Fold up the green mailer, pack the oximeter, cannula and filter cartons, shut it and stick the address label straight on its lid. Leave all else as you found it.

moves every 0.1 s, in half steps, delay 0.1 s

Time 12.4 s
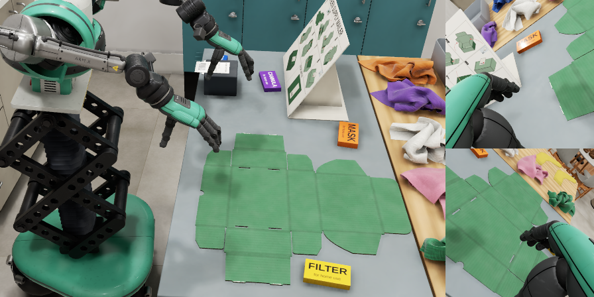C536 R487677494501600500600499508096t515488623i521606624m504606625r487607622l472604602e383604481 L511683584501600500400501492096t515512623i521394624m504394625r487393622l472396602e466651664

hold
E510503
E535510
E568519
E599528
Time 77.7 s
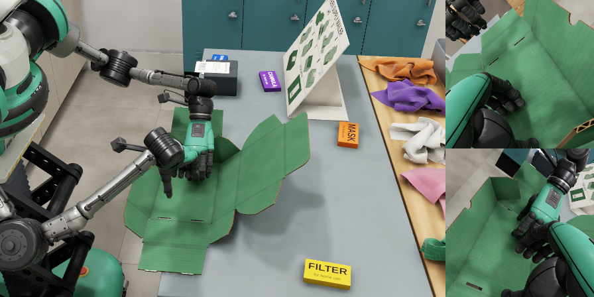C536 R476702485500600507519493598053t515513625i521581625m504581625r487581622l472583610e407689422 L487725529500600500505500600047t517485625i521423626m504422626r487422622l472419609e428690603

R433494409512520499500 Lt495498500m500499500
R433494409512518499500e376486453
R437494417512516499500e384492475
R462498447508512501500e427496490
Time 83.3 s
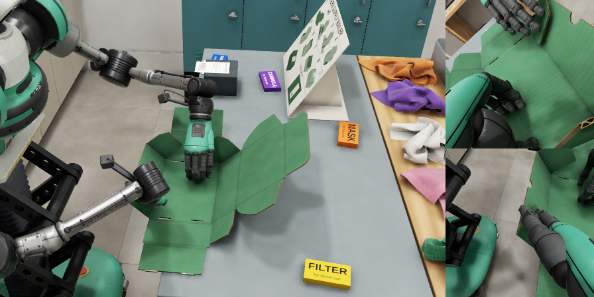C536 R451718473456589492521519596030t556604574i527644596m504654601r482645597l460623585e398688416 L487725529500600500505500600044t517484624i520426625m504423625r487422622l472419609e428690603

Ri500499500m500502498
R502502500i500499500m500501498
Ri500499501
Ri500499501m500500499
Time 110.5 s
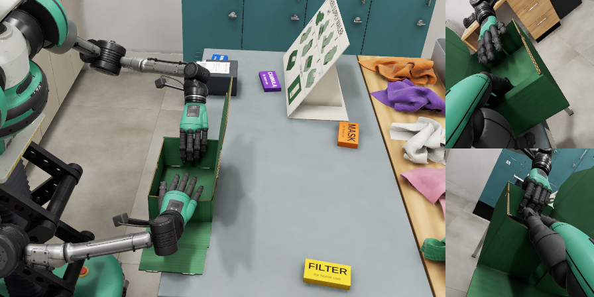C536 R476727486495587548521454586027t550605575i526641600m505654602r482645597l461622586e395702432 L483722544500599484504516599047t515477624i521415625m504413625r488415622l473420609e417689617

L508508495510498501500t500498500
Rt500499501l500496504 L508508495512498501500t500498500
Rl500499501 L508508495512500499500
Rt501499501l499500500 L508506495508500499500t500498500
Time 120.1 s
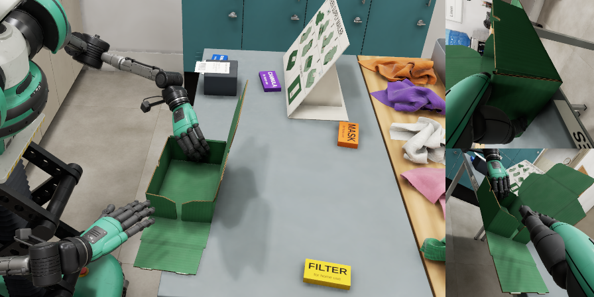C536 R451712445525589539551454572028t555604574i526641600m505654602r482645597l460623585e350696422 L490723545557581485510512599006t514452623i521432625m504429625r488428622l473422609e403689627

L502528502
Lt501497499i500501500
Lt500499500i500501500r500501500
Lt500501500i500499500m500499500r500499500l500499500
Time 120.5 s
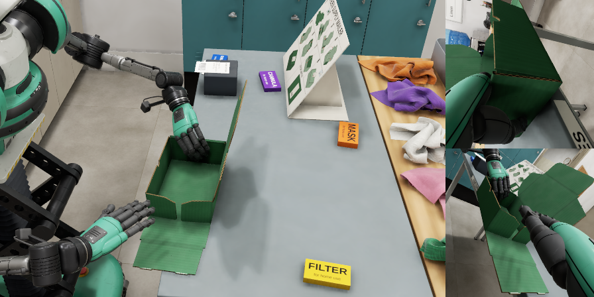C536 R451712445525589539551454572028t555604574i526641600m505654602r482645597l460623585e350696422 L490723545557581484510512599007t513452623i521432625m504429625r488428622l473422609e403689627

Lt500502500i500498500m500498500r500498500l500498500
Lt501502500i500497500m500497500r500497500l500497500
Lt501502500i500497500m500497500r500497500l500497500
Lt501502500i500499500m500499500r500499500l500499500
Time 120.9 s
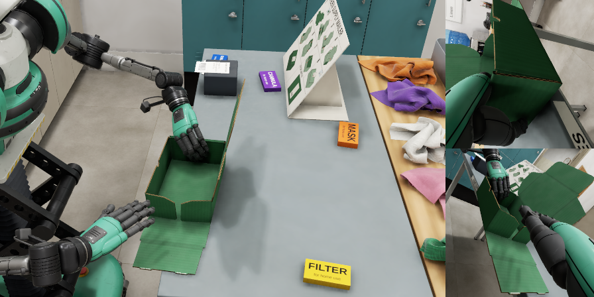C536 R451712445525589539551454572028t555604574i526641600m505654602r482645597l460623585e350696422 L490723545557581484510512599011t513455623i521430625m504427625r488426622l473420609e403689627

Li500502500m500501500r500502500l500502500
Lt500509501m500503500r500503500l500503500
Lt501514501i500503500m500504500r500504500l500504500
Lt501513501i500503500m500504500r500504500l499504500
Lt501509500i500503500m500504500r500505500l499504500
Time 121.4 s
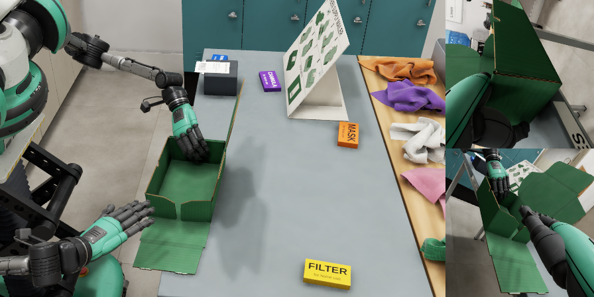C536 R451712445525589539551454572028t555604574i526641600m505654602r482645597l460623585e350696422 L490723545557581484510512599017t514463624i521431625m504429625r488428622l473422609e402689627

Lt500504500m500504500l500504500
Lr500504500l500504500
Li500502500m500503500r500504499l500504500
Li500501500m499503500l500505500
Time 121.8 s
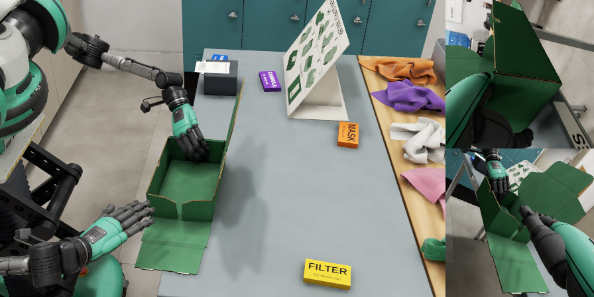C536 R451712444525589539551453572028t555604574i526641600m505654602r482645597l460623585e350696422 L490723545557581484511512599023t515471624i521434625m504432625r488431622l473427609e403689627

L502514506t500507500i500494500m499496500r500497499l500497500
L492478507t500513500i500488500m499488500r500493500l499492500
L486442503502500496500t500517500i500484500m500481499r500484500l501486500
L480414500498500498500m500487500r500486500l501491500
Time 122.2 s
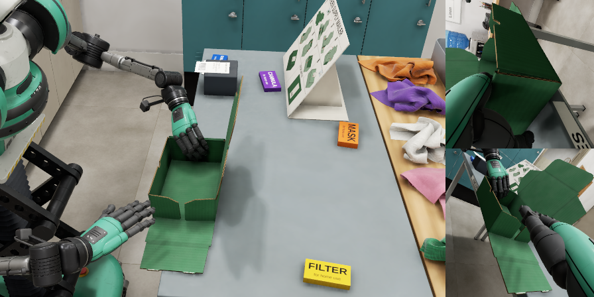C536 R451712445525589539551454572028t555604574i526641600m505654602r482645597l460623585e350696422 L489722545557581485511511599033t515477624i521429625m503429625r488429621l472426609e402688628

L479416494500500506500m501494500r500492500l501494500
L486440481503502516500l500497500
L500462470506502526500
L505478461508502531500
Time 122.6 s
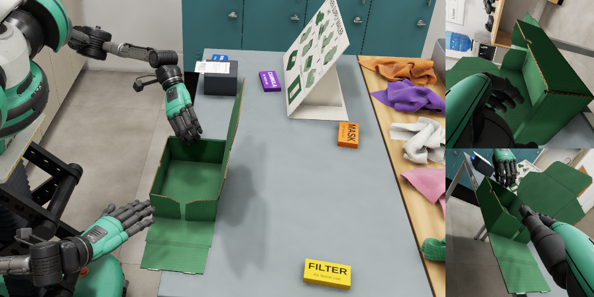C536 R451711445525589539551454572028t555604574i526641600m505654602r482645597l460623585e350696422 L485706544553584485510511599057t514489624i521418625m504416625r488416621l473415610e406683630

L507484457511504535500
L507486455511504535500
L505486456511504535500
L505486458511504535500
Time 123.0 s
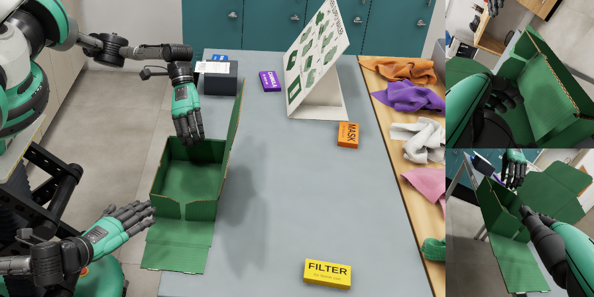C536 R452712445525589539551454572028t555604574i526641600m505654602r482645597l460623585e350696422 L486703535531595491510507599057t514489624i521418625m504417625r488417621l473414610e421684619

L507488459511504533500
L505496461510502531500
L504512470508502523500
L503538484505500514500
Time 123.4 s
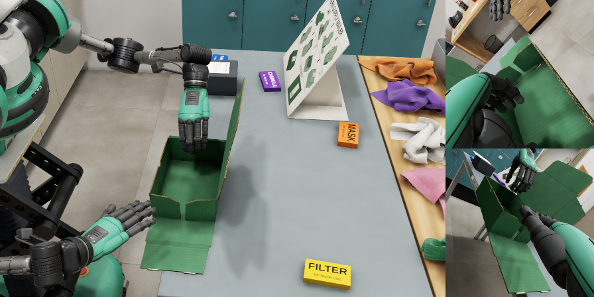C536 R452712445525589539551454572028t555604574i526641600m505654602r482645597l460623585e350696422 L486701527506600498511501599057t514489624i521418625m504417625r488417621l473414610e434681606

L502560494
L500568500
L498564500
L500556500
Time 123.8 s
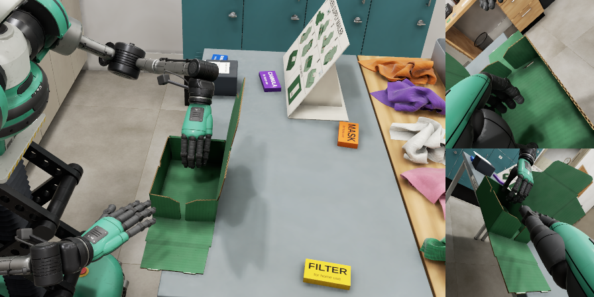C536 R452712445525589539551454572028t555604574i526641600m505654602r482645597l460623585e350696422 L486712525500600500511500599057t514489624i521418625m504417625r488417621l473414610e434684603

L500548500
L500540500
L498532500
L500516500
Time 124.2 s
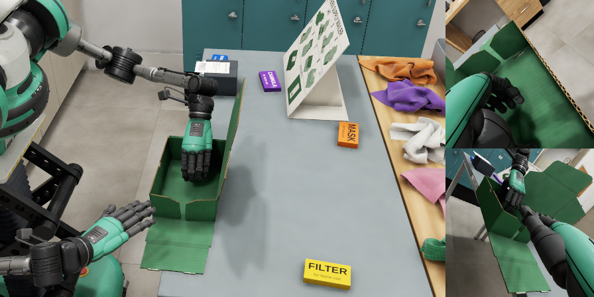C536 R452712445525589539551454572028t555604574i526641600m505654602r482645597l460623585e350696422 L486722525500600500511500599057t514489624i521418625m504417625r488417621l473414610e431687602

hold
L500500500
hold
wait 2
L496498500
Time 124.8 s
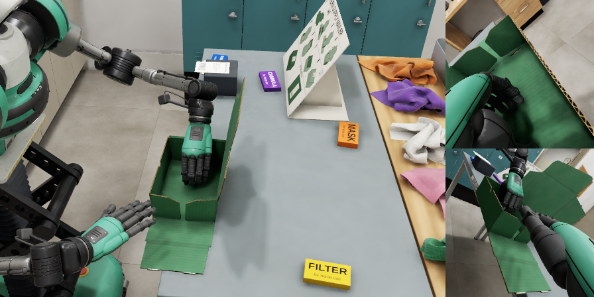C536 R452712445525589539551454572028t555604574i526641600m505654602r482645597l460623585e350696422 L486725525500600500511500599057t514489624i521418625m504417625r488417621l473414610e430688602

hold
hold
hold
L500502500
L500508500
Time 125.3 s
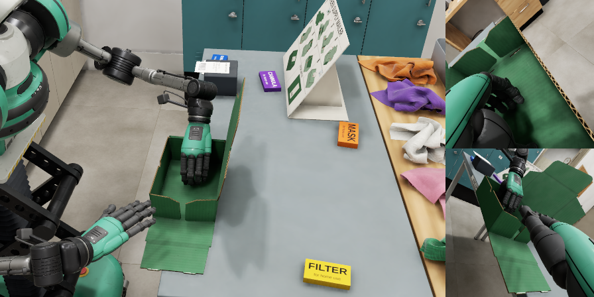C536 R452712445525589539551454572028t555604574i526641600m505654602r482645597l460623585e350696422 L486724525500600500511500599057t514489624i521418625m504417625r488417621l473414610e430688603

L498512500
L498514500
L500516502
L500520502
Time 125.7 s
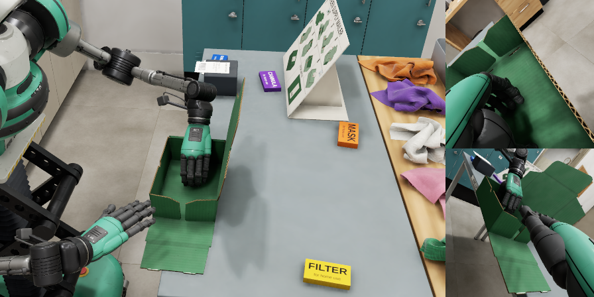C536 R451712445525589539551454572028t555604574i526641600m505654602r482645597l460623585e350696422 L486725525501600500511500599057t514490624i521418625m504417625r488417621l473414610e430688602

Lt501499501
hold
Lt501498501i500499501m499499501
hold
hold
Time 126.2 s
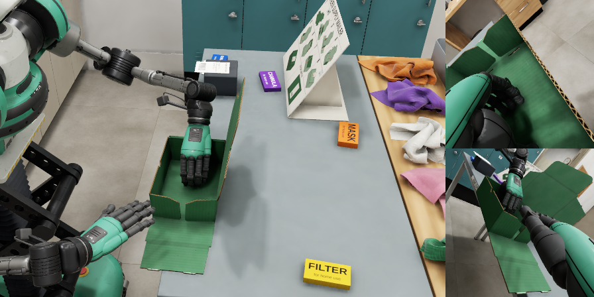C536 R451712445525589539551454572028t555604574i526641600m505654602r482645597l460623585e350696422 L486725525501600501511499599057t515490624i521418625m504418625r488417621l473414610e430688602

R488522499500508500500 L500524504i499498500
R466558497500518498500 Lt501498501
R447584494500526498500
R445590494498528498500 Lt501497501i500498500
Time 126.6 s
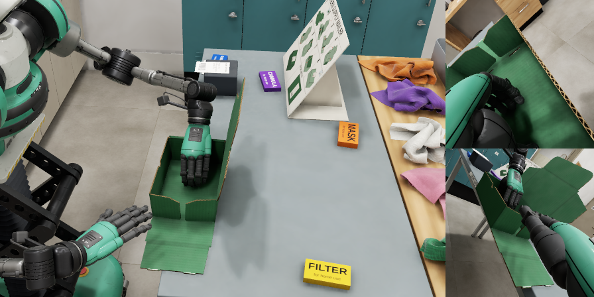C536 R448717444528588538555453569028t555604574i526641600m505654602r482645597l460623585e345697427 L486725525501600500512500599057t515490625i521418626m504418625r488417621l473414610e430688602

R452588498498528498500 L500524504498500502500t501497500i500498500
R460588505498528498500 Lt501496500i500502500m500501500
R471586512500528500500e455490564 Lt501491499i500506500m500502500
R480584522500528500500e463484543 Lt501484498i500509499m500504499
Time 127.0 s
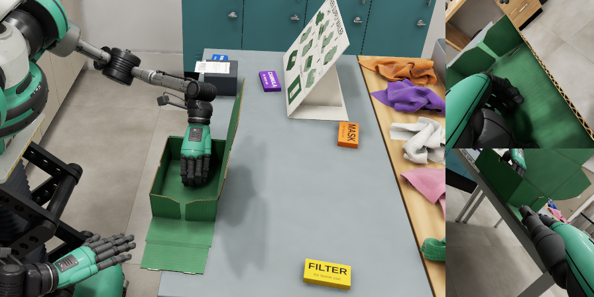C536 R437736444537588530568453556028t555604574i526641600m505654602r482645597l460623585e330698445 L486725525501600501512499599058t515490625i521417625m504417625r488417621l473414610e430688602

R498568520500522500500e480490524
R521542512500514500500 Lt500487499i500506500m500502500
R542518505500508500500 L498522500t500491499i500501500m500499500
R552504500 Lt500495500i500499501m500498501
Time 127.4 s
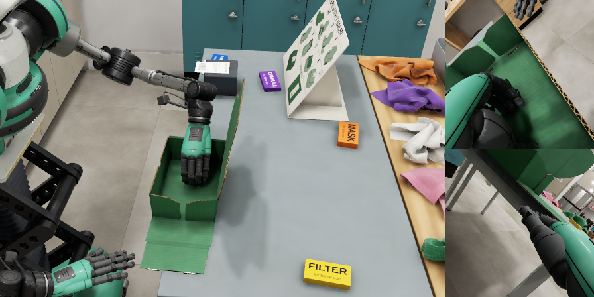C536 R436750447541588524576453545028t555604574i526641600m505654602r482645597l460623585e326697451 L486725525501600501512499599051t515488624i521422625m504421624r488417621l473414610e430688602

R554498498 Lt500497500i500497500
R554496498 L498522500t500499500m500498500
R542480495498496502500 Lt500500501i500496500m500498500
R524456494500492502500 Li500496501
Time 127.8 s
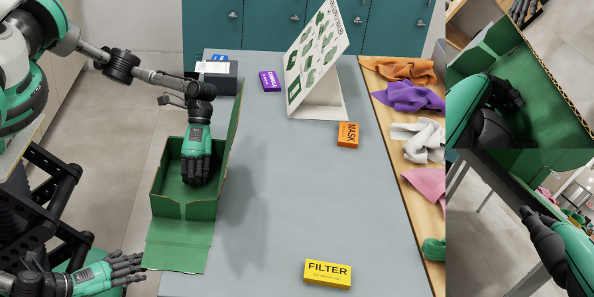C536 R447750447541588523576453544028t555604574i526641600m505654602r482645597l460623585e334701448 L486725525501600500512500599050t515486624i521422625m504420625r488417621l473414610e430688602

R520438494500484500500r500500501 Lt500501501
R526430494500474500500
R536428497500468500500m500498502r500500501
R540434503500466500500
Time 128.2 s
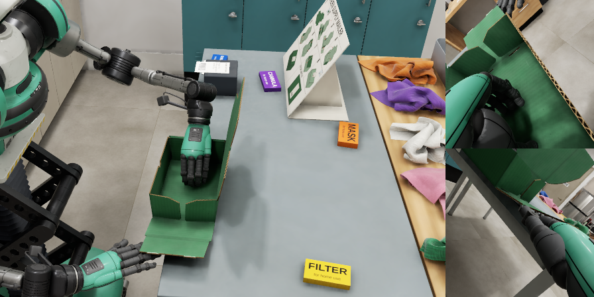C536 R452739446538588527571453553028t555604574i526641600m505653603r482645598l460623585e339701438 L486725525501600500512500599052t515487624i520422625m504418625r488417621l473414610e430688602

R543444515500464500500m500502497r500501499
R546452529500466500500i501504495m500502497r500502498 Lt500501500
R545466541500468500500i501504494
R544478549500470500500i501504494
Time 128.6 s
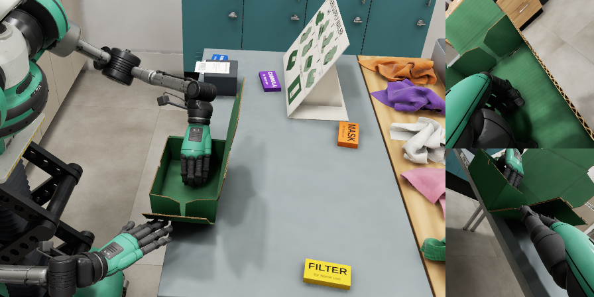C536 R460726449530588536555453569028t555604574i526641601m504653603r482646597l460623585e354700426 L486725525501600500512500599052t515487624i520422625m504418625r488417621l473414610e430688602

R538490545500476502500i500503495
R527500536500482502500i500501499
R515498511500490500500 Lm500499500
R505488482
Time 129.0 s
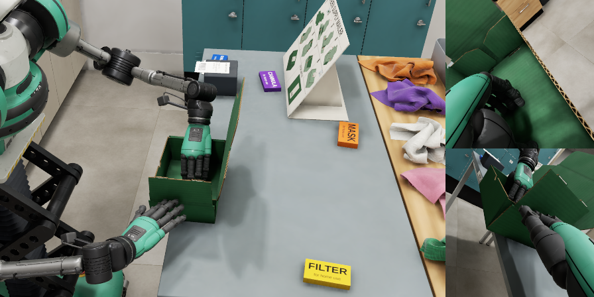C536 R467723458522589541542454578029t555604574i527642599m504653602r482646597l460623585e367700422 L486725525501600500512500599052t515488624i521422625m504418625r488417621l473414610e430688602

R497478458i500501498
R492474446500502500500
R489470437500504500500
R487464431500506500500i500500499m500501499
